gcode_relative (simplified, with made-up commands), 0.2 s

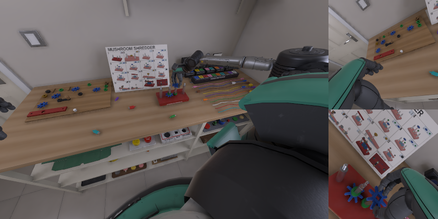R 511 -488 117, 0 0 -100, 99 -16 0, 31, tips 15 19 125, 24 67 125, 6 64 125, -10 41 62, -21 40 56. L 486 189 279, 0 0 -100, -100 0 0, 96, tips 15 12 123, 21 -106 124, 4 -106 125, -13 -107 122, -28 -104 102. Base. Head -37 46. Camera 79 -49 529, 53 -42 -74, -60 -80 2

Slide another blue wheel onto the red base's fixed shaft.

T1 G91 G1 X0.0 Y0.1 Z-7.6 A0.0 B0.0 C0.0 S16.3
